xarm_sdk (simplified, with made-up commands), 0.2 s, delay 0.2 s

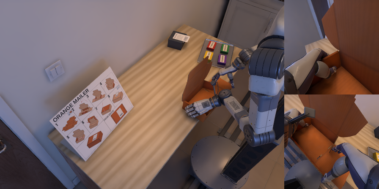R 234 -115 65, -28 27 -92, 93 31 -19, 96, tips 15 -12 123, 20 104 125, 4 107 125, -13 107 121, -28 104 102. L 312 151 27, 53 16 -83, -30 -88 -36, 4, tips 20 -38 123, 21 -59 126, 4 -55 124, -12 -53 122, -28 -54 110. Base. Camera 54 896 1103, 40 -48 -78, -77 -64 0
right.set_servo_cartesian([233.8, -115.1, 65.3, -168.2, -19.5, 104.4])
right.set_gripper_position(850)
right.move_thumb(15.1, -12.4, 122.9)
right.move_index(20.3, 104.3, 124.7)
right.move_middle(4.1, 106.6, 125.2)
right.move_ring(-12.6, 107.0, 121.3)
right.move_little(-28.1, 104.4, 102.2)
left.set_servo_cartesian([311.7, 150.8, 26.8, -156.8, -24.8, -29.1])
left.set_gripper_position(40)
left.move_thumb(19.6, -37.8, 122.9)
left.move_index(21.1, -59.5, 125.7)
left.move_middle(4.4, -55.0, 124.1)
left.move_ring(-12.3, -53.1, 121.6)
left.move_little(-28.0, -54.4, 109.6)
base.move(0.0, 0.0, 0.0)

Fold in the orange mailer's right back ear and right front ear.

right.set_servo_cartesian([231.7, -105.8, 57.4, -177.9, -20.2, 95.3])
right.set_gripper_position(842)
right.move_thumb(15.1, -7.5, 123.9)
right.move_index(21.1, 101.4, 124.6)
right.move_middle(4.1, 101.6, 125.2)
right.move_ring(-12.6, 101.0, 121.3)
right.move_little(-28.1, 101.4, 104.2)
left.set_servo_cartesian([311.3, 151.2, 17.4, -155.1, -27.4, -29.2])
left.set_gripper_position(0)
left.move_thumb(16.6, -46.7, 119.9)
left.move_index(20.6, -49.5, 122.5)
left.move_middle(4.4, -54.8, 124.1)
left.move_ring(-12.3, -53.0, 121.7)
left.move_little(-27.2, -54.5, 109.6)
base.move(0.0, -0.1, 0.0)
